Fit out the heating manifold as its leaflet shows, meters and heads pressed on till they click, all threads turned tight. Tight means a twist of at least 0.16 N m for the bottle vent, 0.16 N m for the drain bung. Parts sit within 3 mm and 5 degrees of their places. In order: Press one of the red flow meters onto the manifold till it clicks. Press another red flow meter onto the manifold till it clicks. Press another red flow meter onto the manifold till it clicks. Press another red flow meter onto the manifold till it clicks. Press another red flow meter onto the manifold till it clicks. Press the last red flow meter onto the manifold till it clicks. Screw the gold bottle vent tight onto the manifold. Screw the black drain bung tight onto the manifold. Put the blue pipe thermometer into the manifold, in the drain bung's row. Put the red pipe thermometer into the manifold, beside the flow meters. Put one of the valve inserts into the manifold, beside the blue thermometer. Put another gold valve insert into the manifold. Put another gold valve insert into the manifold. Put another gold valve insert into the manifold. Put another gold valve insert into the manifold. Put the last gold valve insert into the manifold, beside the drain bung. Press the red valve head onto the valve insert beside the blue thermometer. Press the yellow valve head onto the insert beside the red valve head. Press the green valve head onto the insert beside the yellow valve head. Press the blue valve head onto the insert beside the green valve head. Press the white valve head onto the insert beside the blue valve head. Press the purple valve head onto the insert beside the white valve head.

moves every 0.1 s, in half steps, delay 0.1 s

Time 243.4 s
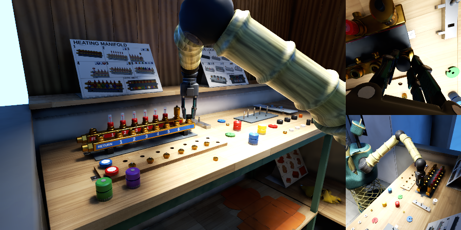C514 R519556487500600500600500494029e519476369

R502498499499606498500e471556494
R502498499500606500500
R502498499502606499500e476550495
R502498499501606497500e476554498
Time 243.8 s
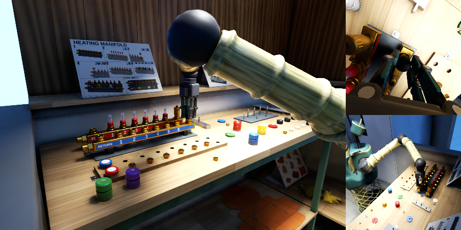C514 R519557487499600500565500424029e513487367

R502498499500606500500e479550500
R502498499500606500500
R502498499501606497500e483546498
R502498499502606499500e483548503
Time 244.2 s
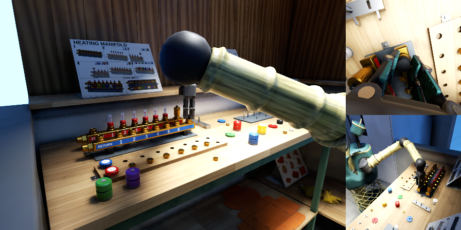C514 R519557487499600500491500400029e509497367

R500498500500606500500e486542504
R500498500500606500500e488540503
R500498500500582500500
R500498500500540500500
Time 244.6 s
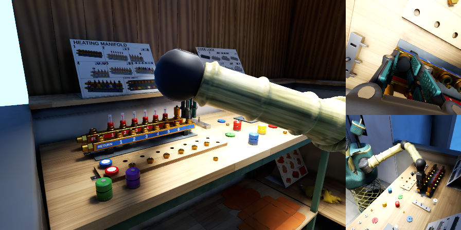C514 R519557487500600500423500437029e505506368

hold
hold
R500498500500500500521
hold
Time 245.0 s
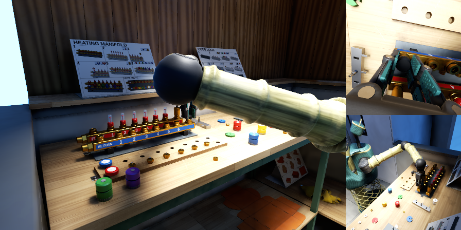C514 R519557487500600500413500451029e505507368

hold
hold
R501500497500492500500
R501500497500456500500e502492496
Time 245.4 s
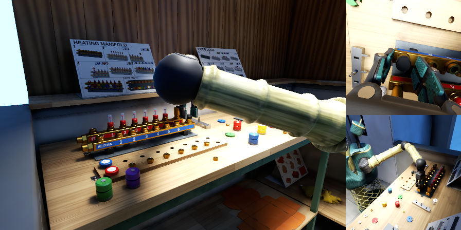C514 R519557487500600500413500451050e505507368

R502498499500416500500
R502498499500398500500e510466497
R502498499500394500500
R500500500502394499500e514462496
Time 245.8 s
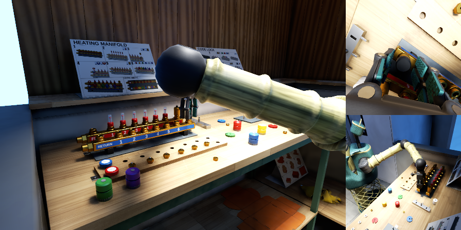C514 R519556487500600500448499414050e507502367

R499498498500394500500e515462498
R499498498500394500500e516460500
R500498500500394500500e519454501
R502498499500394500500e520456502
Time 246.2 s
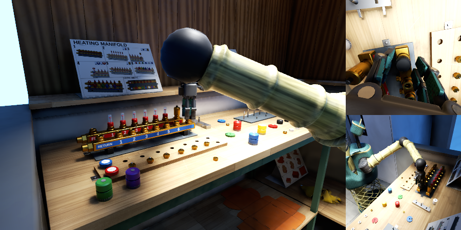C514 R519557487500600500526500403050e510493367

R502498499500394500500
R500500500500394500500e523452503
R499498498500396500500
R499498498500394500500e526452505
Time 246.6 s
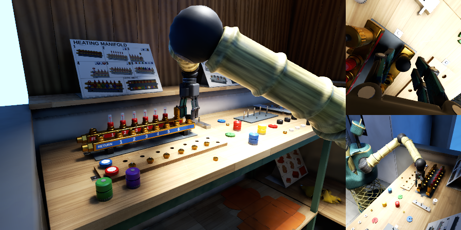C514 R519557487500600500587500451050e515483368

R502498499500394500500
R502498499500394500500e531450510
R501498497500394500500
R499500498500396500500e538446513
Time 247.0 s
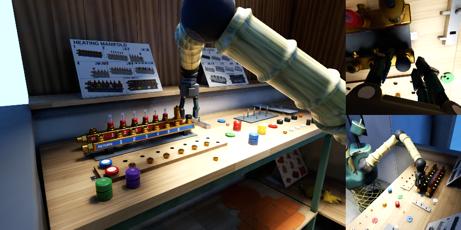C514 R519557487500600500593500538050e523468371

R500498500500396500500e540446516
R500498500500394500500e543446519
R502498499500394500500
R502498499500394500500e553444527
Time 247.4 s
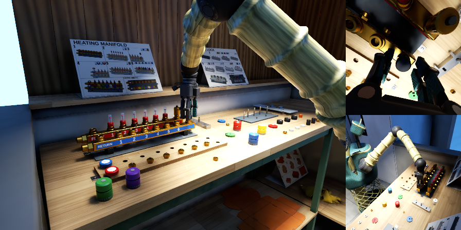C514 R519557487500600500547500588050e530460374

R500498500500394500500
R499498498500396500500e556446532
R501498497500396500500e560448535
R501498497500394500500e565450541
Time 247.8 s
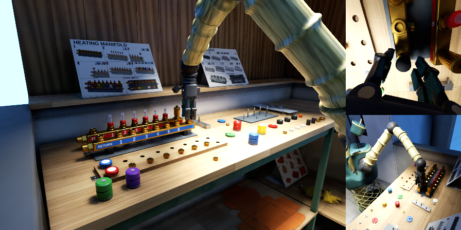C514 R519557487500600500470500595050e542447381

R500498500498402501500e565456543
R500498500498440501500
R499500498500478500500
hold
